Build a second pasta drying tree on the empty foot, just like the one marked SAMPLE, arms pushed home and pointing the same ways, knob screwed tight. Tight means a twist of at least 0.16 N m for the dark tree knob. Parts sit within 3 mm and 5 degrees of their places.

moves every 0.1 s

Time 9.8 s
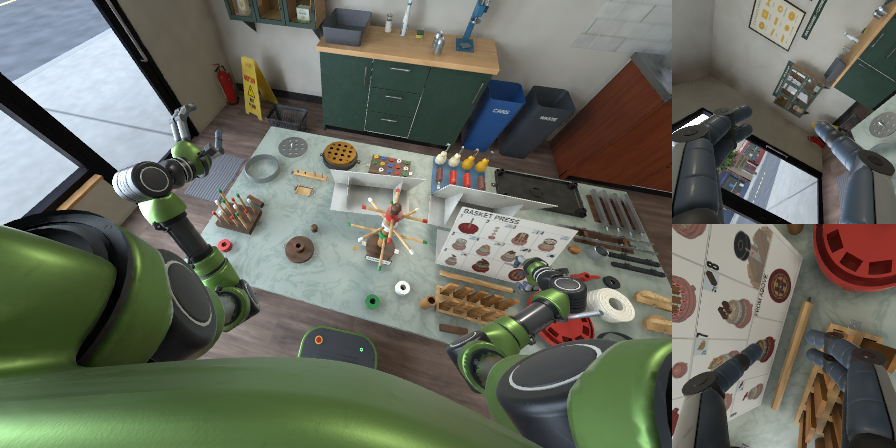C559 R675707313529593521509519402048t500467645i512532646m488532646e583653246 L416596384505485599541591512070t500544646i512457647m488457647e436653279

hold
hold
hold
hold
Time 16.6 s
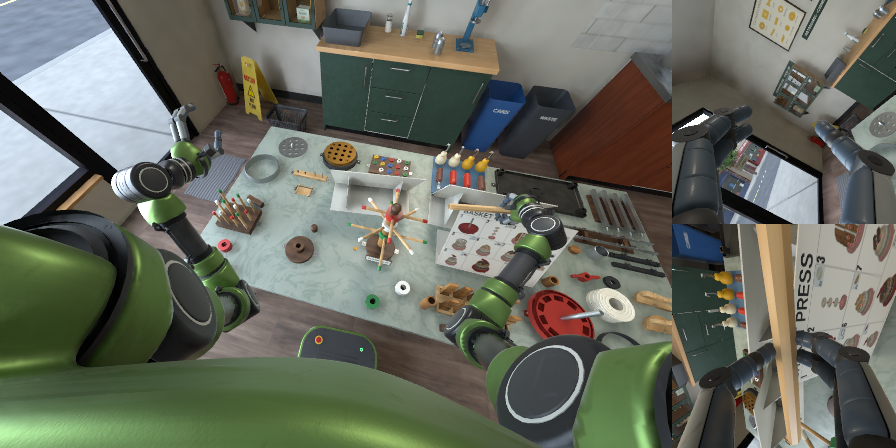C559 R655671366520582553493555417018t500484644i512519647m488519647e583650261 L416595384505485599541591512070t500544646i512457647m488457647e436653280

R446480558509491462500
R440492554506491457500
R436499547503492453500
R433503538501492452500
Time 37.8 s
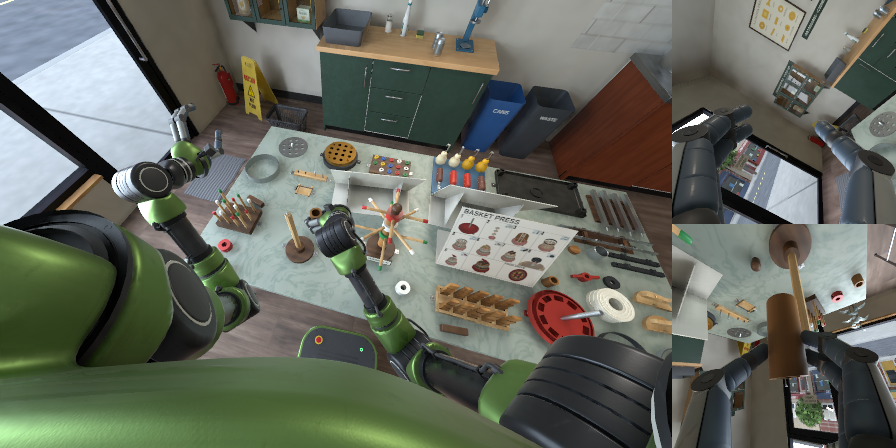C559 R486655350450572547430498429031t500477644i512525646m488525646e549655248 L416595384505485599541591512070t500544646i512457647m488457647e437653280

R436468530503476501500
R442472527503479501500
R450479523502481500500t500526489
R463491517502486500500
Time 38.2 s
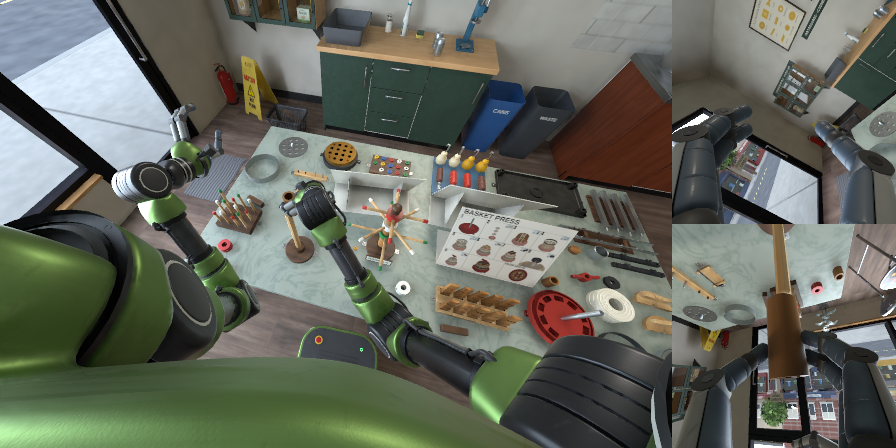C559 R466647359440572535449500414031t500477644i512525646m488525646e537650263 L417596384505485599541591512070t500544646i512457647m488457647e437653279

R475503511501490500500
R488512505
R496514501
R500511499
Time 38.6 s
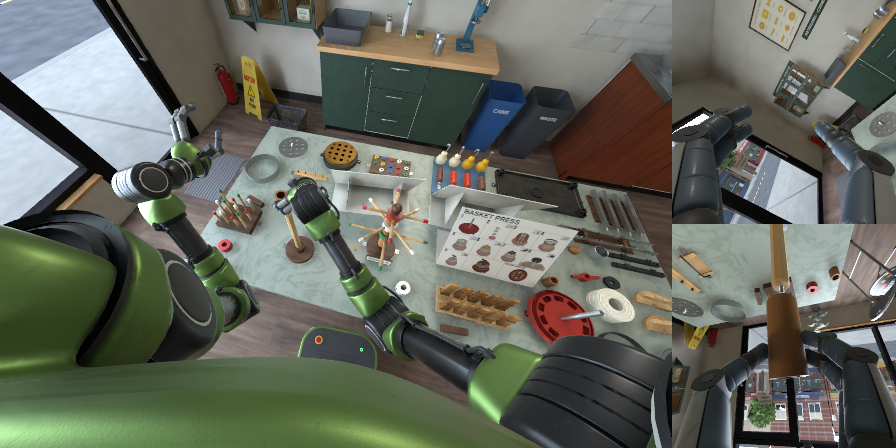C559 R461650362438571532455500411031t500477644i512525646m488525646e535648266 L417595384505485599541591512070t500544646i512457647m488457647e437653279

hold
hold
hold
hold
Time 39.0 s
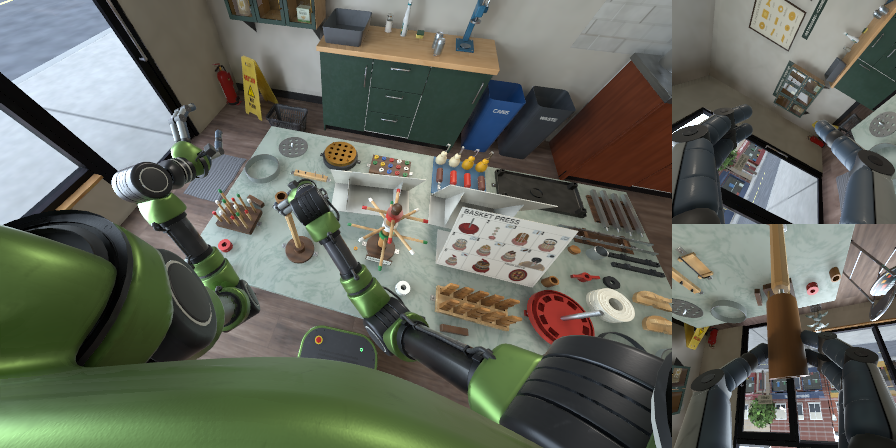C559 R461651362437571532455500411031t500477644i512525646m488525646e535648266 L417595384505485599541591512070t500544646i512457647m488457647e437653279

hold
hold
hold
R502498498
R502498498
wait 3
R502501498499500501500
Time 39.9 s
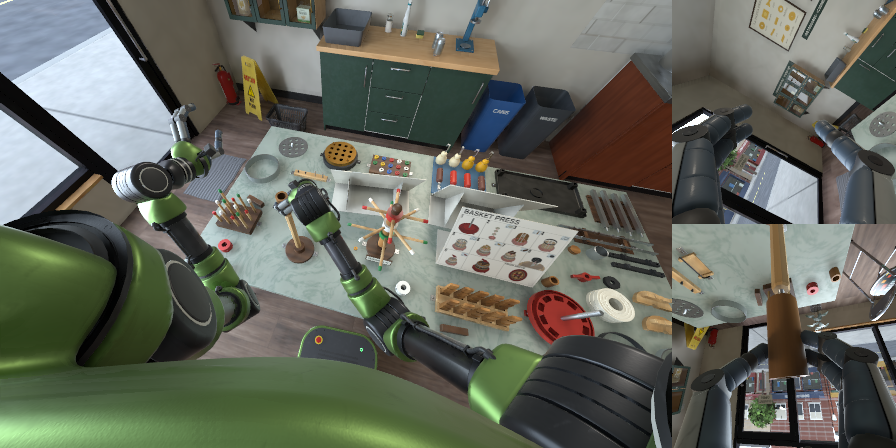C559 R461651362437571532455500411031t500477644i512525646m488525646e535648265 L417595384505485599541591512070t500544646i512457647m488457647e437653279

R502504498t500526490m500474490
R503506499498500501500
R503506499498500501500
R503506499
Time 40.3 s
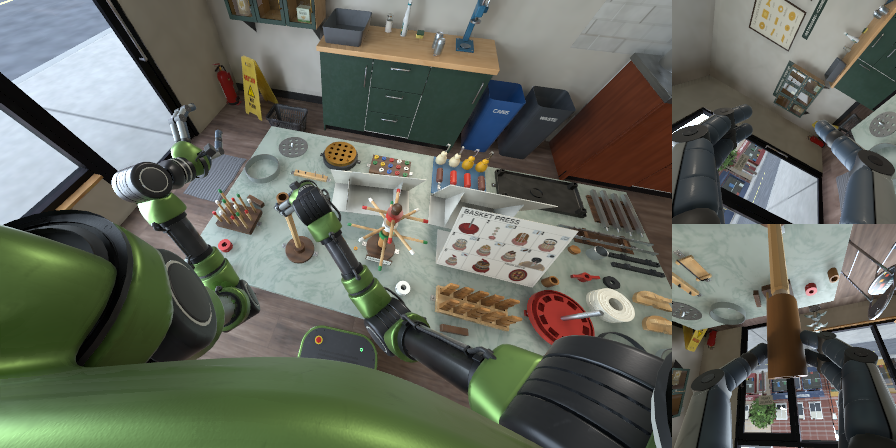C559 R461653362437571531455498411031t500476645i512525646m488525646e536649265 L417595384505485599541591512070t500544646i512457647m488457647e437653280

R502506499
R501506498
R501506498
R501506498
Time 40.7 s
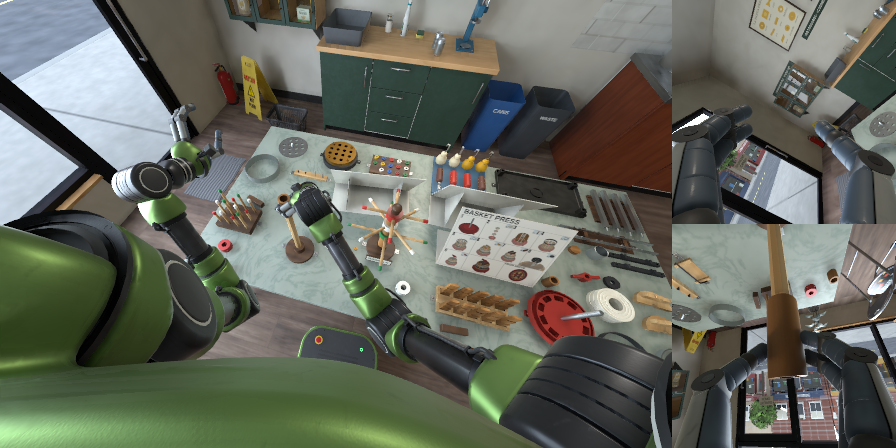C559 R462655362436571530455497411031t500476645i512525646m488525646e536649265 L417595384505485599541591512070t500544646i512457647m488457647e437653279

R501506498
R501505499
R501505499
R501504499
